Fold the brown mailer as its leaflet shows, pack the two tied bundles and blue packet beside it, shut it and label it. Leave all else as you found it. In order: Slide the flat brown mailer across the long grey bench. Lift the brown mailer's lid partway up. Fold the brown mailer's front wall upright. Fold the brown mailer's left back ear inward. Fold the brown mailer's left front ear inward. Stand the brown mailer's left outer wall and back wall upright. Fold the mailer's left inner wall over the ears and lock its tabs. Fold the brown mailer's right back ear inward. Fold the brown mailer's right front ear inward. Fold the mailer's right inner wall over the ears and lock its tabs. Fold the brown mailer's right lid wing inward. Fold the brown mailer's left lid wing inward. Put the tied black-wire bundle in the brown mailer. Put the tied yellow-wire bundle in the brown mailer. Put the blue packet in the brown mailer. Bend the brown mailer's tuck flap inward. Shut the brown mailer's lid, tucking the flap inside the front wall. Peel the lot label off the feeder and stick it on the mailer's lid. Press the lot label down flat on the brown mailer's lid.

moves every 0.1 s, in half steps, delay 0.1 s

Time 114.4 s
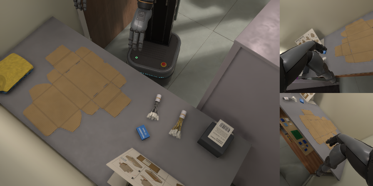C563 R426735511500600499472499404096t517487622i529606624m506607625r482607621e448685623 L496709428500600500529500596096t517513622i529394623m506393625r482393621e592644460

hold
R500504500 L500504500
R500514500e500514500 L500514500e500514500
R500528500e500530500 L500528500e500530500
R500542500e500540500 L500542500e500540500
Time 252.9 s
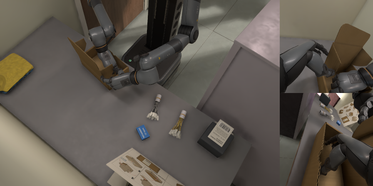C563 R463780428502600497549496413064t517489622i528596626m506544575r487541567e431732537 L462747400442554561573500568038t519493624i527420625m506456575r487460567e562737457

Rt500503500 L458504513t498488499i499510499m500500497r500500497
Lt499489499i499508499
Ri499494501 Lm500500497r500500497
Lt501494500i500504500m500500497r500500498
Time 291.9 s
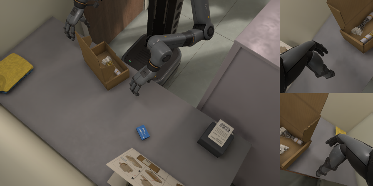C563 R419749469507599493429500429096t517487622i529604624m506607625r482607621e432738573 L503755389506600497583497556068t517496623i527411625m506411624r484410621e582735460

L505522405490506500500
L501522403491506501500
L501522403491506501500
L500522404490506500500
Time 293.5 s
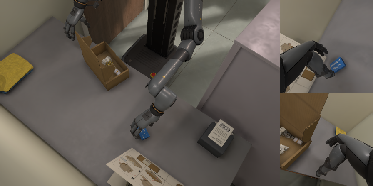C563 R419749469507599493429500429096t517487622i529604624m506607625r482607621e432738573 L505767340504598482589505546068t517496623i527411625m506411624r484410621e562718438

hold
hold
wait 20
R518506504492514503500 L500538500500502500500
R537510507487528507500 L498572501
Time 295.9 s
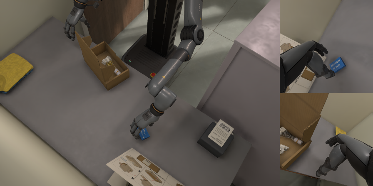C563 R419749469507599493429500429096t517487622i529604624m506607625r482607621e432738573 L505767340504598482589505546068t517496623i527411625m506411624r484410621e562718438

R549510509486532508500 L500578503
R549510509486532508500 L500558500
R547512510486532508500 L498534501
R546512509486532508500
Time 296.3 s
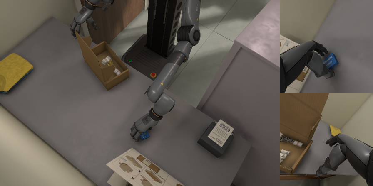C563 R428751471498598481414489450096t517487622i529604624m506607625r482607621e443743576 L504781340503598482589506545070t517497623i527411625m506411624r484410621e556718438

R546514506486532508500
R547512503486534508500
R543516501486534508500 Lt501498501
R536520496486530508500 L503508500t501497501
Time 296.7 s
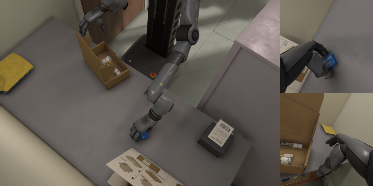C563 R436754472488596473406481471096t517487622i529604624m506607625r482607621e450746575 L504781340504598482589505545070t516497623i527411625m506411624r484410621e556718438

R533530484491518504500e521508482
R530540473 Lt502497500
R523548464
R516548461
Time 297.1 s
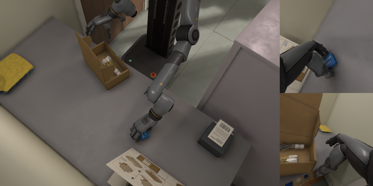C563 R443760470481593469404476487096t517487622i529604624m506607625r482607621e456748571 L504781340504598482589505545069t516496624i527411625m506411624r484410621e556718438

R508530474
R503510490
hold
hold
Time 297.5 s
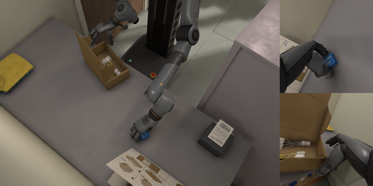C563 R446766464481593469404476487096t517487622i529604624m506607625r482607621e458749568 L505781340504598482589504545068t517496623i527411625m506411624r484410621e556718438

R491502491500494500500 L500504500t501496500i500501500m500502500r500502500
R482502486500490500500 L500500500t500494500i500505500m500505500r501506500
R478500484500490500500
R479500485500490500500 Lt500494500i500505500m500505500r500505500
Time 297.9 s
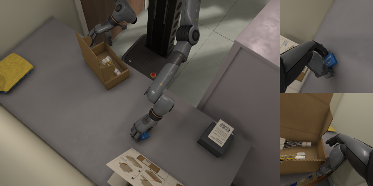C563 R443767462482593468405476483096t517487622i529604624m506607625r482607621e456748568 L505781340504598482589505545063t517493623i527414625m506414624r484414621e557718438

R482500486500490500500 Lt500495500i500505500m500505500r500505500
R479500485500488500500 Lt501495500i500505500m500505500r500505500
R479500485500488500500 L500500500t500495500i500505500m500505500r500505500
R479500485500490500500 Lt500495500i500505500m500505500r500505500
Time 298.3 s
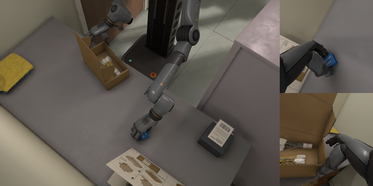C563 R439766459485593467407476474096t516487621i529604624m506607625r482607621e452747568 L505781340504598482589505545051t517488623i526421625m506420624r485421621e557719438

R479500485500490500500e474492499 Lt500496500i500505500m500505500r500505500
R479500485500490500500 Lt500496500i500505500m500505500r500505500
R479500485500488500500t501501500 Lt500496500i500505500m500505500r500504500
R481500487500490500500 Lt500496500i499505500m500505500r500504500
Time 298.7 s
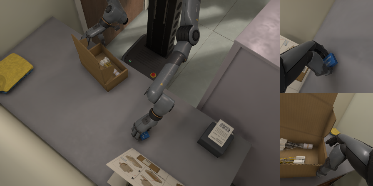C563 R435766456488593466409476467096t516486621i529604624m506607625r482607621e448746568 L505781340504598482589505545042t516484623i526426625m506425624r485426621e557719439

R493496497500494500500 Lt500499500i500501500m500499500r500505500
R506494508 Lt501495500i500502500m500500499
R513492515 Lt501490499i500504499m500501499
R513492515 Lt501489499i500505499m500503500
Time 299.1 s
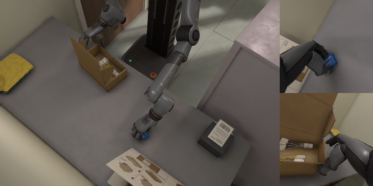C563 R434766456489593466410476464096t517488621i529604624m506607625r482607621e446745569 L504781340504598482589505545041t516484624i526427625m506426624r485430621e557719439

Lm500503500
Lt501489498i499507498m500505499r500504500
hold
R500500500 Lm500504499
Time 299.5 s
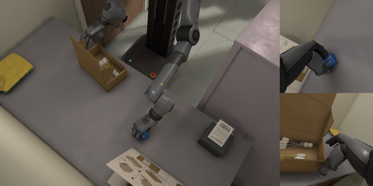C563 R436765457489593466410476464096t517488621i529604624m506607625r482607621e447745570 L504781340504598481589505545039t517483624i526428625m506427624r485431621e557719439

hold
hold
hold
R479480522492500486500 L501462502502510499500
R459460542486500473500 L500424507502518499500
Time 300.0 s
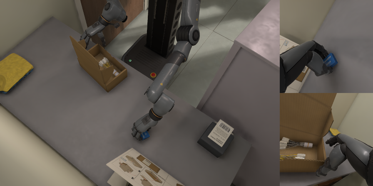C563 R434763459493593464409479464096t517488621i529604624m506607625r482607621e446745573 L505779340504598482590505543038t517483623i526428624m506428624r486432621e558718438

R453464537484500467500e487484557 L499414526499518498500
R457480519487498468500 L499432550500514497500
R461494501490498465500 L498454568502510499500
R464502491491498464500 L497468584502508499500
